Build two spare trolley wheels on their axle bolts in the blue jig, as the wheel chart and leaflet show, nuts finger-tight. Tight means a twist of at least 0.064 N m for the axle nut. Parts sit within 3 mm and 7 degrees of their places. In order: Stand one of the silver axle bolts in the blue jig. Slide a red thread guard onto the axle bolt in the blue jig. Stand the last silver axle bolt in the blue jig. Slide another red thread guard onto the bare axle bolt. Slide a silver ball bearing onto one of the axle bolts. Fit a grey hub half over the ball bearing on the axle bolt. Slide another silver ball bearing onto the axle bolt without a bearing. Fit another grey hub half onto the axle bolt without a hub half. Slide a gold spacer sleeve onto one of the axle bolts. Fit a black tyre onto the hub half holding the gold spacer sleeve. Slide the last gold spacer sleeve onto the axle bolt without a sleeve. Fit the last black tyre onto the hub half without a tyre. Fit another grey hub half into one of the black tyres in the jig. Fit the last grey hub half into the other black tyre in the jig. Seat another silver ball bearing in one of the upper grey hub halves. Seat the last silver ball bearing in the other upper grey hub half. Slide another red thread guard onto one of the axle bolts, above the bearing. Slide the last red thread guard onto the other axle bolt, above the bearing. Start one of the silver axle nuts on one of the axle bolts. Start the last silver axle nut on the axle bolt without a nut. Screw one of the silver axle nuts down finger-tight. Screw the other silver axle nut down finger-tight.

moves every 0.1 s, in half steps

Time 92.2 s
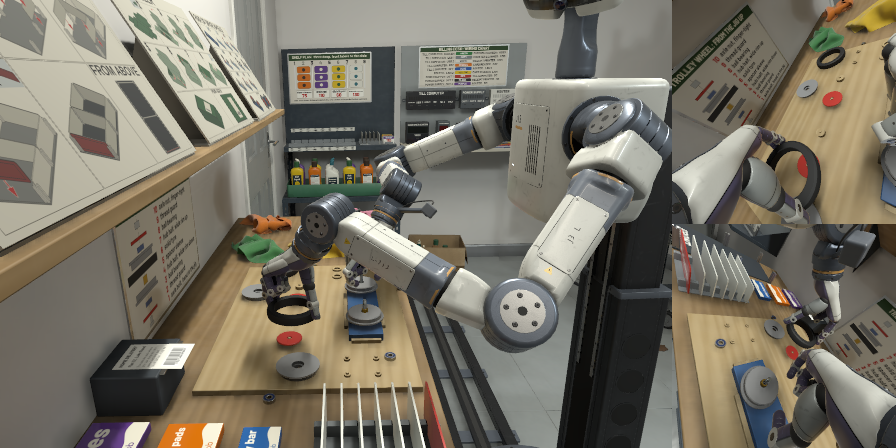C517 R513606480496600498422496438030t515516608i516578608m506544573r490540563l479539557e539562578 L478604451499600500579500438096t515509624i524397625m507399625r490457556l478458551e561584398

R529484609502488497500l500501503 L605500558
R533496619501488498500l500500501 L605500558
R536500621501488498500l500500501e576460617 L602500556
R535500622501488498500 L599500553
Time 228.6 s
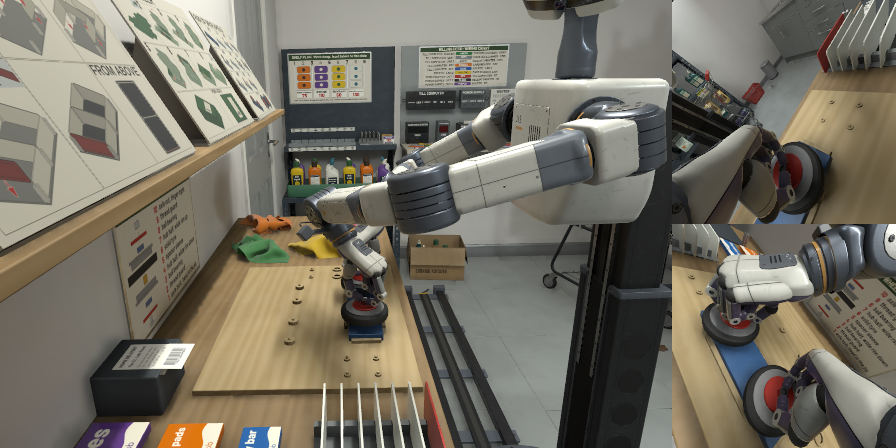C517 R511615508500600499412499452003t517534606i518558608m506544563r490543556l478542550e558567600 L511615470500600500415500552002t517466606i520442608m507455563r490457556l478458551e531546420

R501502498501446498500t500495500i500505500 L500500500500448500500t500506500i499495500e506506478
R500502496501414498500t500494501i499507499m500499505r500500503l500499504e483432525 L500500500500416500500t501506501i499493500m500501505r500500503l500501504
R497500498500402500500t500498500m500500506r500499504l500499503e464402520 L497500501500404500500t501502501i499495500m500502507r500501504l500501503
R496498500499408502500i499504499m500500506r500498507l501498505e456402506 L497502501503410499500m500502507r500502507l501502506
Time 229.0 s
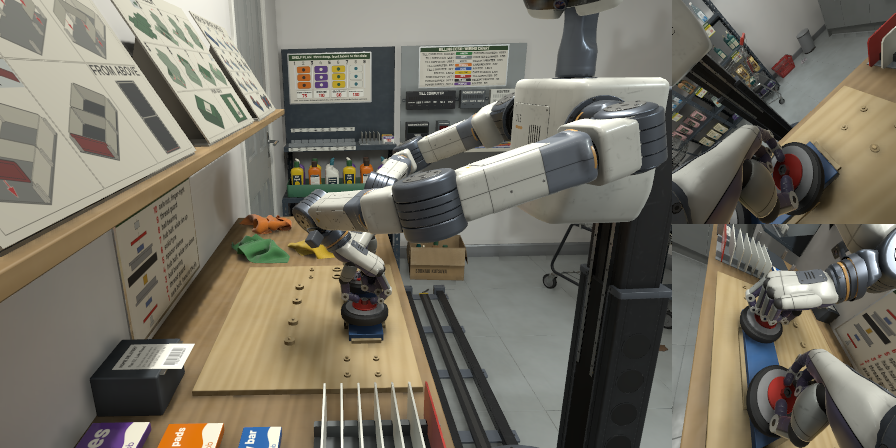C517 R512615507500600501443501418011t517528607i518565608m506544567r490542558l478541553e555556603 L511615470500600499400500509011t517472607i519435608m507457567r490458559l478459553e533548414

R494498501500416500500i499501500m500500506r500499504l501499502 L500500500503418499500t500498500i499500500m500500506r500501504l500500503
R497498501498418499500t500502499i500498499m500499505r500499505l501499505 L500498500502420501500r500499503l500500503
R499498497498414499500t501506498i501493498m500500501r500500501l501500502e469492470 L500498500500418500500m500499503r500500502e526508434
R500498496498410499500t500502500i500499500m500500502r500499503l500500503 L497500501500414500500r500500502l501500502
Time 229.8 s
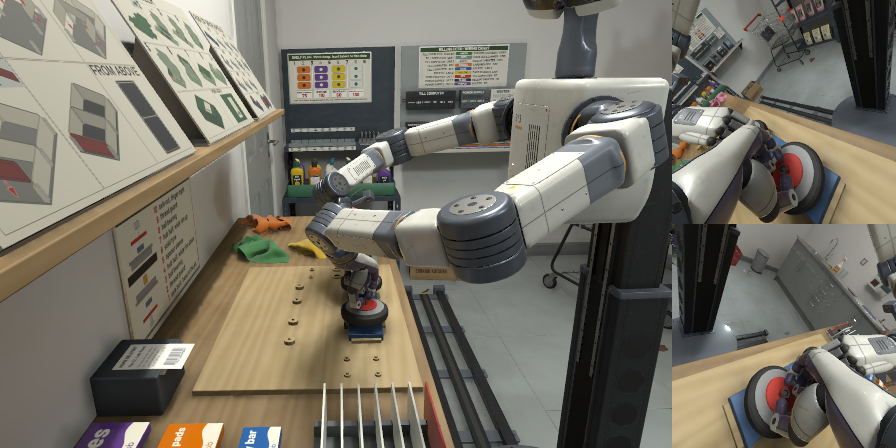C517 R511615507499600500562500421010t518530606i518565607m506543574r490540566l479539560e540550588 L511615470500600499458499409009t517470607i518435608m507457574r490460565l479460559e545550387

R503500499501392498500 L501500498502396501500
R503500499503402499500 L500500500502406501500
R502502501503406499500e468490422 L502500501502412501500e536510464
R500500500502408501500 L502500501502414501500e543546475
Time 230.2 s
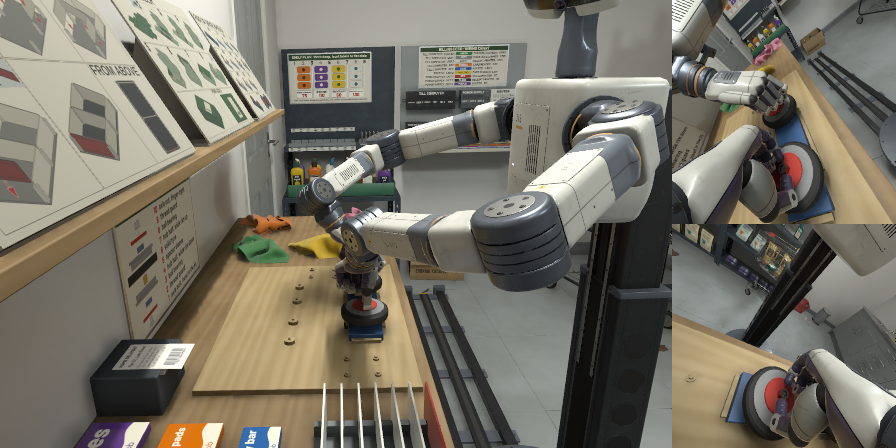C517 R512615507500600499597499477010t518529606i518565607m506543574r490540566l479539560e532549572 L511615470500600499522499402009t517470607i518435608m507457574r490460566l478461559e553549377

R501500503502410501500t500505500i500496500 L502500501502414501500t500496500i500505500e551584489
R502500501502400501500 L498500499500402500500t500495500e551604508
R502500501502394501500i500495500e482472442 L498500496500394500500i501506500
R502500501502416501500i501495500e483466452 L497498498502416501500i501506500
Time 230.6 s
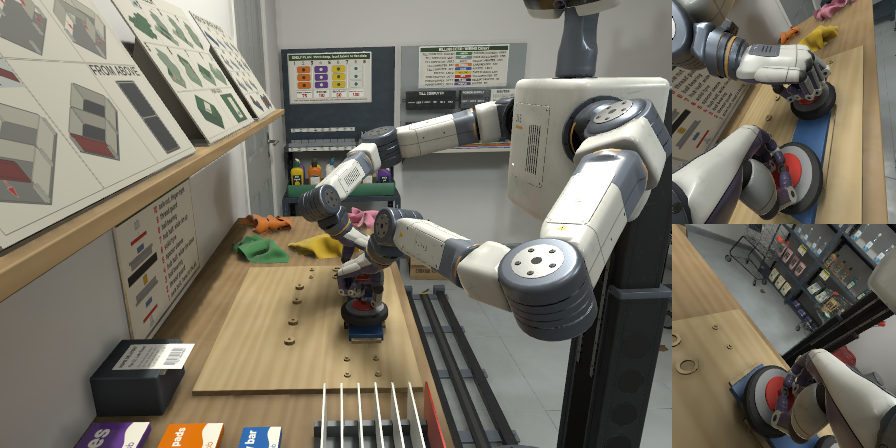C517 R512615507500600499591500541004t518533606i518561608m506543574r490540566l479539560e528545560 L511615470501600500575499433003t517466607i518440608m507457574r490460566l478461559e562566377

R501500503502452501500t500497500i501495500 L498498499501452503500t500504500i500503500
R499500502502486501500t500500499i500498499 L500500500499486502500t501495496i501507495m500500499r500500499l501500499
R499502502502510501500t501510494i502491494m500500498r500500498l500500498e501496503 L499500502497508501500t502485491i503513490m500500497r500500497l501500497
R498502499500548500500t502519489i503485489m500500497r500500497 L499502502498542499500t503478486i504518486
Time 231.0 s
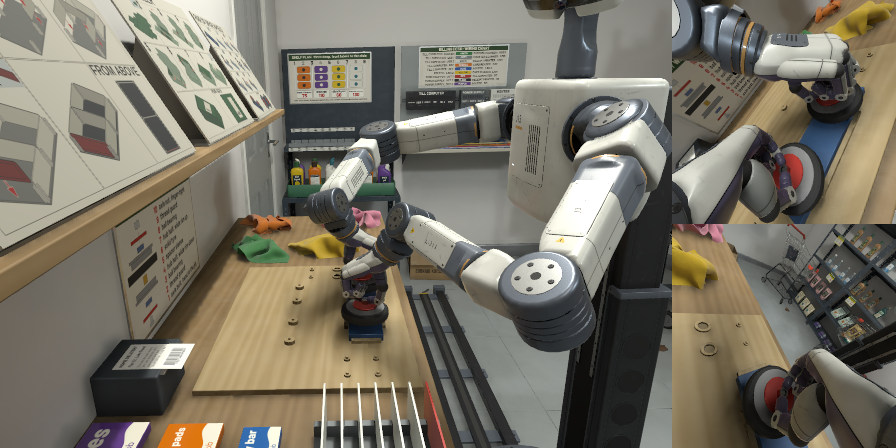C517 R512615507500600500582500558003t518532606i519558608m506543574r490540566l479539560e527542557 L511615470499600501586501449002t518467606i518443608m507457573r490460565l479461559e562569379

R498500499500584500500t503521488i504482488m500500497r500500497l501500497 L500500500498572499500t502480488m500500497r500500497l501500497
R497500501500608500500t502521487i503480487m500500497r500500497e516516562 L502500501500592500500t502478487i505521486m500500497r500500497
R497500501500616500500t503522487i504480487m500500497r500500497l501501498 L501500503500598500500m500500497l501499498
R497502501500616500500m500500497r500500497l501500498 L501502503501598498500m500500497r500500497l500500498
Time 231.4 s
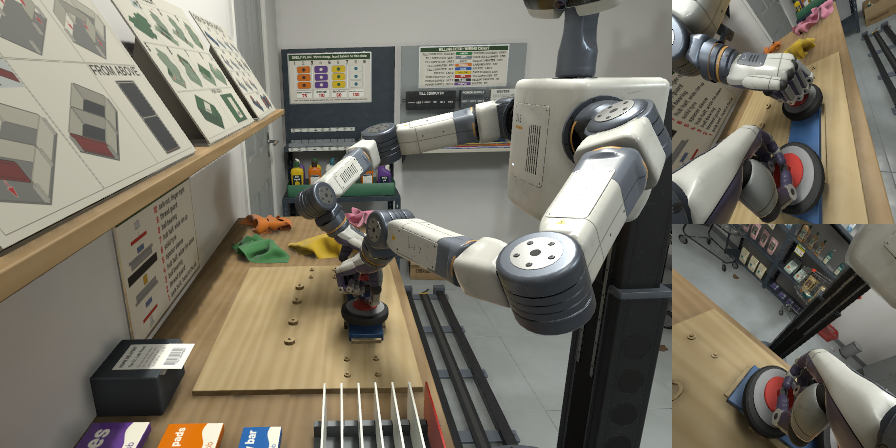C517 R512615507500600500600500497001t518534606i519558608m506544570r490540562l479540556e530545567 L511615470500600499547500412001t519466606i518442608m507456569r490460561l479460555e559560376

R497502501498618499500i504480486m500500497r500500497l500500498 L499502502501596498500
R498502503497618501500 L502502501501588498500i505521484m500500497r500499497l500500498
R498502503499616502500t503522486m500500497r500501497l500500498 L502502501502574501500
R500502504500616500500e554496596 L502502501500558500500m500500497l500499498
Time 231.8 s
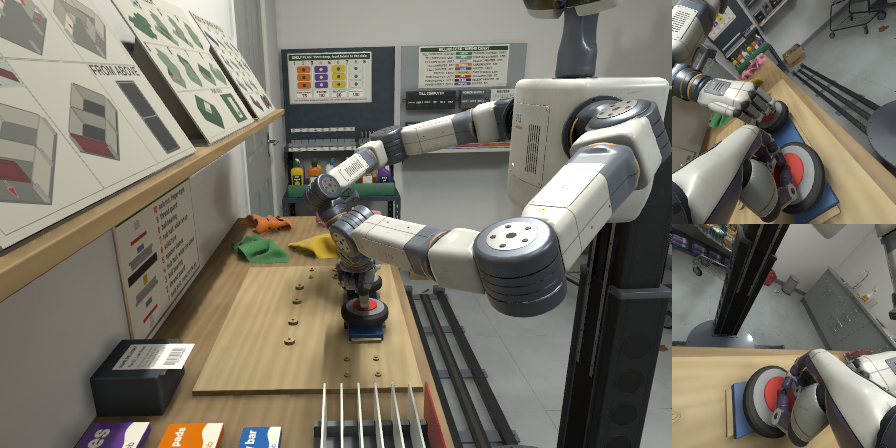C517 R511615507500600501570501428001t518534606i519558608m506544566r490541559l479540554e538548585 L510615470500600500492500400001t519466607i518442608m507456565r490459558l479460553e553558381

R501502503500614500500m500500497l500501498 L502502501500546500500
R501502503497606501500 L502502501500532500500m500499498r500499499l500499499
R501502503499594502500m500501498r499501499l500501499e537478555 L503502499500520500500
R502502504499586502500 L503502499498512499500
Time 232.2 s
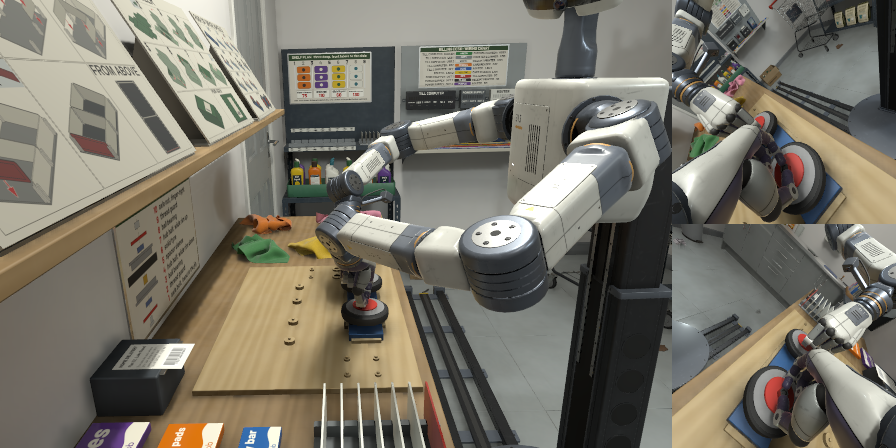C517 R511615507500600501507501400001t516535606i519558608m506544563r490541557l478541552e546545598 L510614470499600501469500405002t521466607i518442609m507456563r490458557l478459551e550558385

R502502504499578502500 L503502499498508499500r500499499l500499500
R502502504499566502500m500501500r500501499l500501499 Lt498485491i503515490
R502502501500554500500 Lt500496498i501504498r499500500l500501500
R502502501500542500500e507504507 Lt500502500i500499500r500501501l500501500
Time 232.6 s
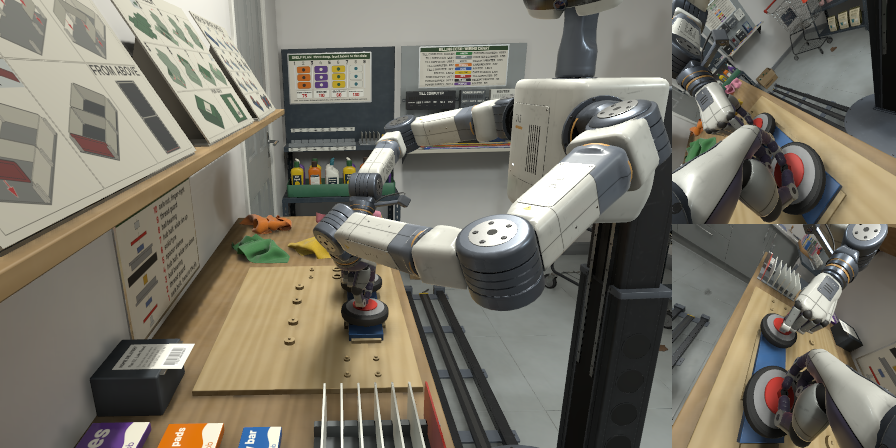C517 R511615507500600500463500407002t515534607i519558608m506545563r490542556l478542551e549543603 L511614470500600500466500406002t521466607i519442609m507455563r490458556l478459551e550558386

R502502501500530500500 Lt500504501i499496500
R502502501499520502500 Lt500507500i499492500m500500501r500500501l501500501
Lt498509501i499491499m500501505r500500502l501500503
R500502500502504501500t505515491i502485490 Lt497503499i499495499m500502507r500501506l501501503
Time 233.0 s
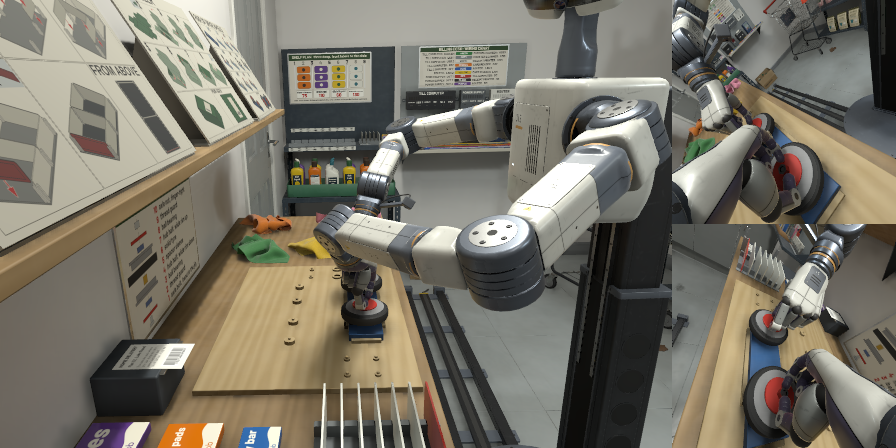C517 R511615508500600499449499414002t514535607i519558609m506545563r490543556l478542551e550544604 L511615470500600500466500406013t521473607i518434609m507456565r490459558l478459552e550558386

Rt501504498i500496498 Lm500501507r500501504l501501506
Rt499498500i499501500 Lt498498499i500501500m499500506l500501504
Rt499496501i499504500 Lr500500502l500501504
Rt500493500i499508500m500500501r500500501l500500501 Ll500500502
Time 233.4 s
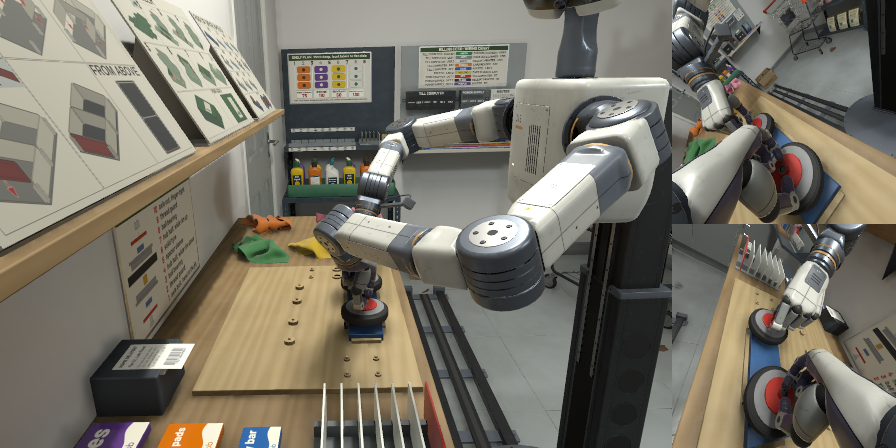C517 R511615508500600500449500414005t513532607i519559609m506545563r490543556l478542551e550544603 L511615470500600500466500406012t518473606i517433608m506457573r490460562l478461558e550558386

Rt502492501i498509499m500499505r500500503l500498504 Lm500500501r500500502
Rt503497499i499505499m500498507r500499504l500499503 Lr500500502
Rm500498508r500498507l501498505 Lr500500502
Rt502501499m500500506r500500504l500500503
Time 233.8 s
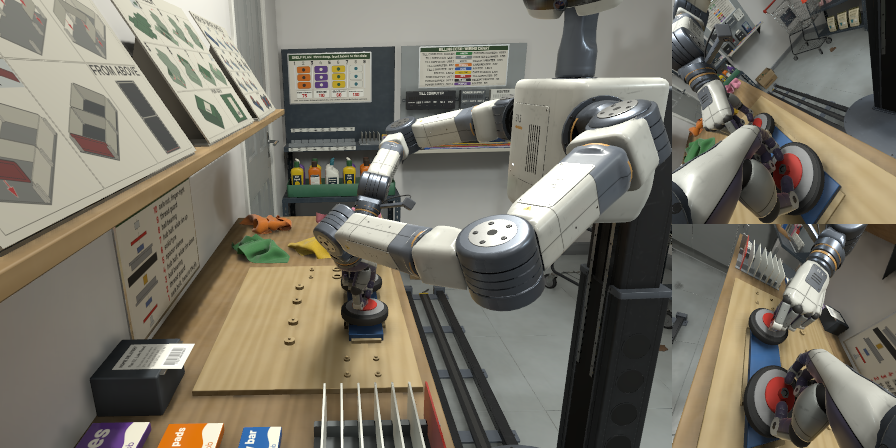C517 R511615508500600500449500414014t516527607i518567608m506543570r490541561l478540555e550544603 L511615470500600500466500406012t518472606i517433608m506457574r490460565l479461559e550558386

Ri500499500r500501503l500500502
Rm500500502r500500502l501500502
Rm500500501r500500502l501500502
hold
Rr500499501l500499501
Rr500499501l500499501
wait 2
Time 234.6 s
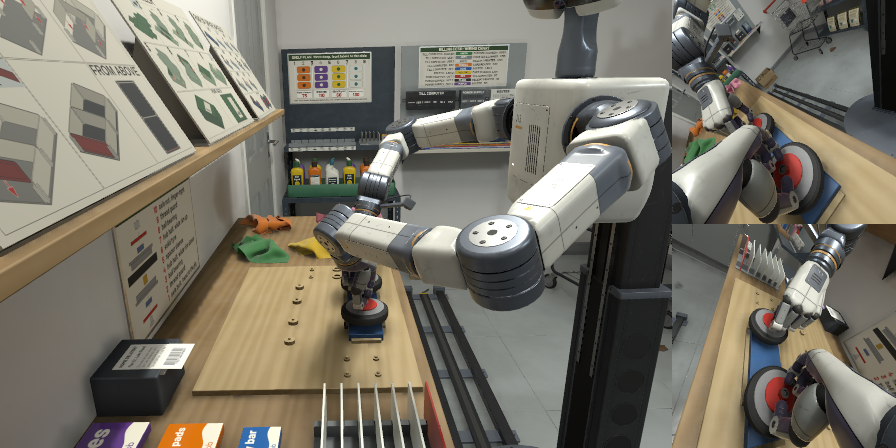C517 R511615508500600500449500414013t517527606i518566608m506544574r490541566l478539559e550544603 L511615470500600500466500406012t518472606i517433608m506457574r490460566l479461559e550558386

R502490501 L500490500
R502476504 L499478497
R500458512500506500500 L499466494500492500500
R501446522500512500500t500494500i499506500 L501462491500484500500
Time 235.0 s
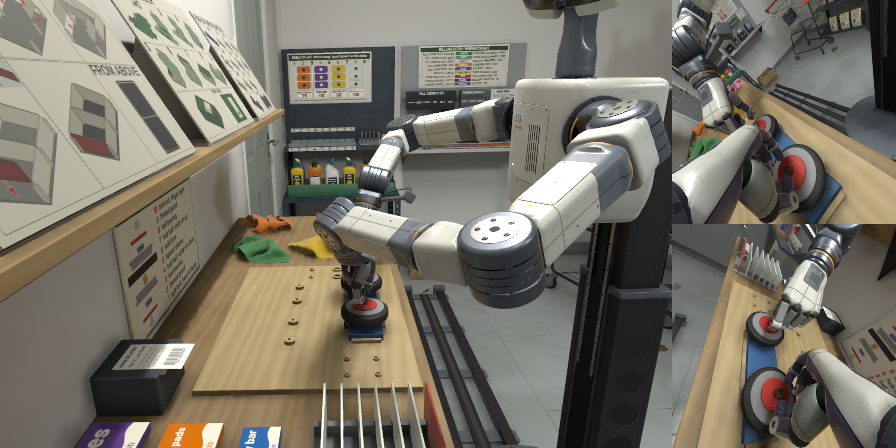C517 R511610509500600500447500415013t517527606i518567608m506544574r490541566l478539559e551542604 L511610469500600500469500405012t518472606i517433608m506457574r490460566l479461559e550557385

R502442543500520500500t498487506i497517508 L501462487500472500500
R501448567500526500500t498482514i497525517 L502466482500466500500t499506500i499494499
R502462593500530500500t499474516i499529514 L502470478500462500500t498514505i498483507
R502476607501530498500t502474510 L500474474500460500500t498518514i497475517
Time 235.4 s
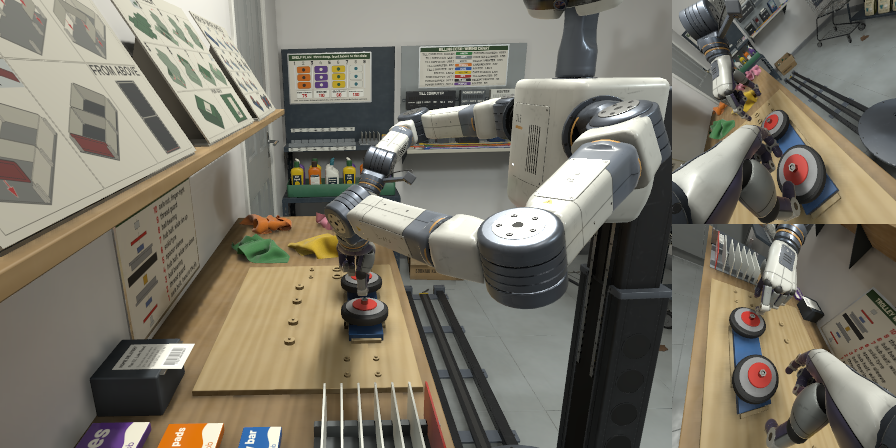C517 R511600522500600500433500426055t516501623i515599624m506544574r490541566l478539559e560538613 L511604466500600500490500400028t516482610i515421614m506457574r490460566l479461559e554554378

R504486613501530498500t501482503i501509500 L500478469500460500500t499525517i499472515
R505488604501526498500t499492499i500504499e579476546 L500484465500460500500t500525510i501482506
R503490584500522500500t498497499e569478537 L500488458500460500500t501519502i501490499
R501492559500516500500 L499492455500460500500t499509499
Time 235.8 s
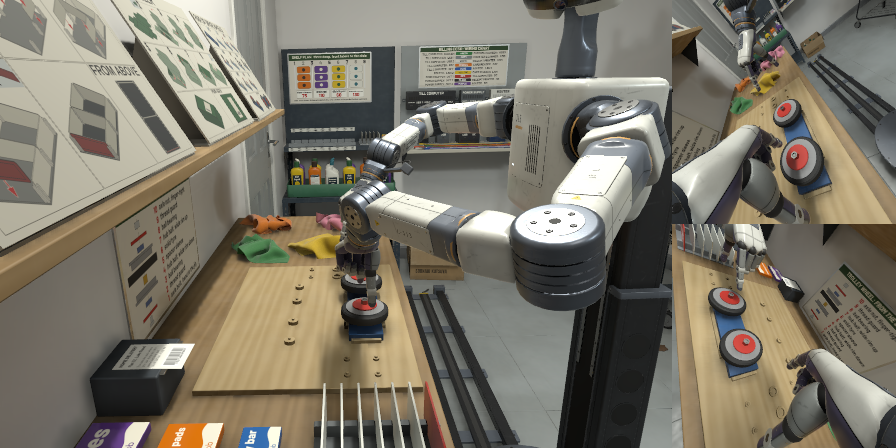C517 R512598541500600500422500438071t515488623i515605624m506544574r490541566l478539559e575533623 L511601459500600500518500402067t516510623i515399625m506457574r490460566l479461559e560551371

R500496535 L499494452500460500500t499504499
R500498516501504498500 L500494453500462500500
L499494452500462500500t500501500
L499494452500462500500
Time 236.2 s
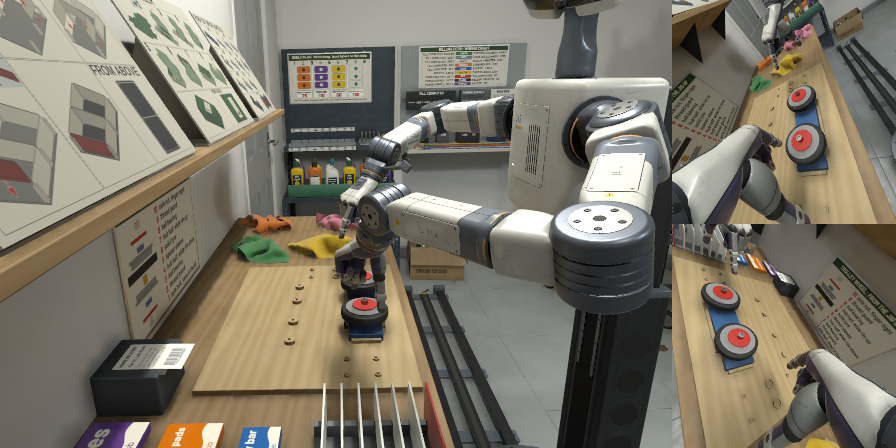C517 R512598544501600500420500440072t515488623i515605623m506544574r490541566l478539559e579533624 L511600450500600500542500409070t515513623i515398625m506457574r490460566l479461559e568548364

L500494451500460500500
L501494452500460500500
L500494453500460500500e539482475
L499496452500460500500e534478479
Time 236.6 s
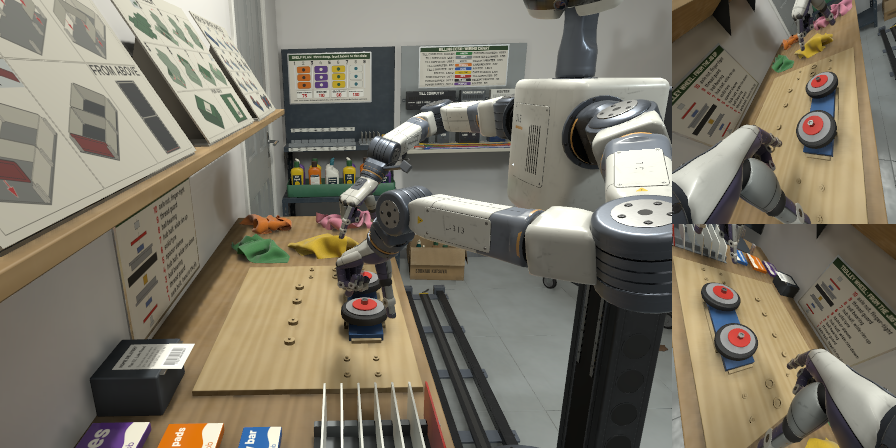C517 R512598544501600500420501440072t515488623i515605623m506544574r490541566l478539559e579533624 L511599442500600500562500422070t515512623i515398625m506457574r490460566l479461559e576545358

L499496455500464500500e533482480
L499494460500468500500
L501496472500478500500
R500500500 L499498486500488500500
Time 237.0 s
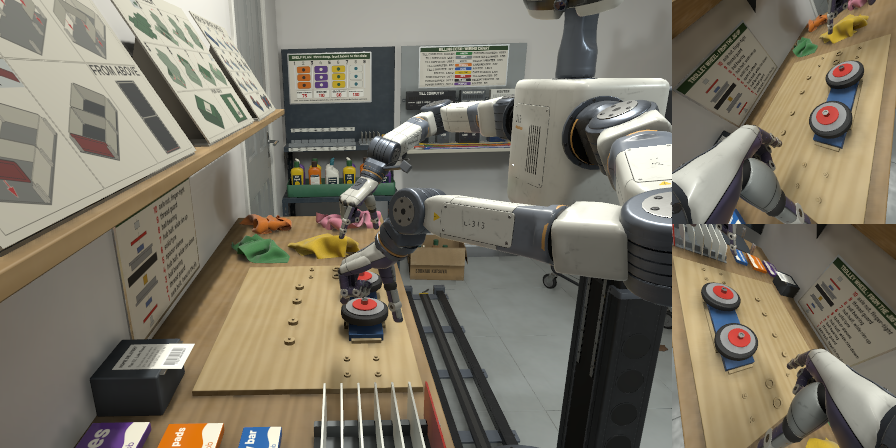C517 R512598544501600500420501440072t515488623i515605623m506544574r490541566l478539559e579533624 L511598434500600500578500437070t515512623i515398625m506457574r490460566l479461559e582543355

hold
hold
hold
hold
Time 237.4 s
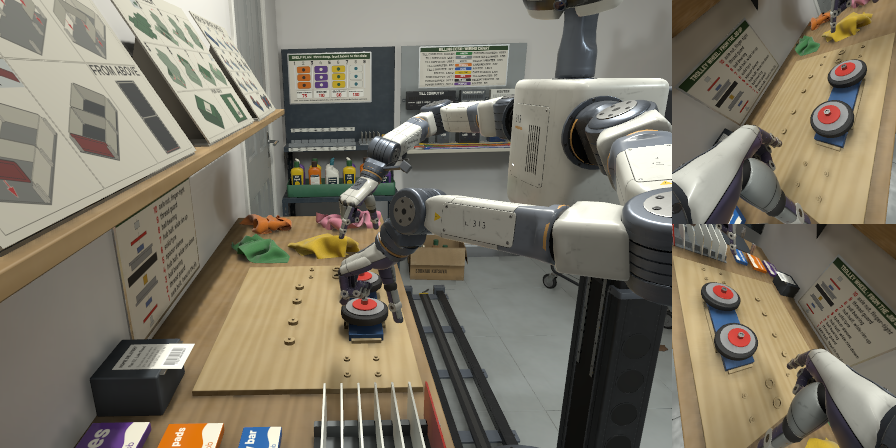C517 R512598544501600500420501440072t515488623i515605623m506544574r490541566l478539559e579533624 L511598433500600500579500438070t515512623i515398625m506457574r490460566l479461559e582543355

hold
hold
hold
hold
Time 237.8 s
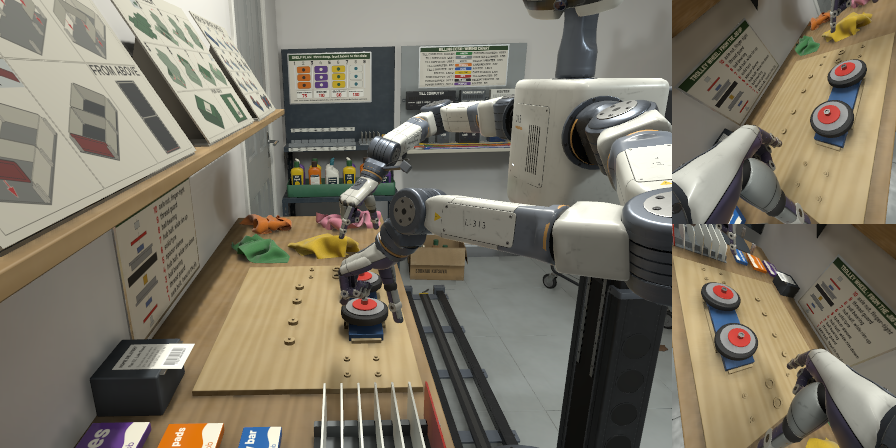C517 R512598544501600500420501440072t515488623i515605623m506544574r490541566l478539559e579533624 L511598433500600500579500438070t515512623i515398625m506457574r490460566l479461559e582543355

hold
hold
hold
hold
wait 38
done
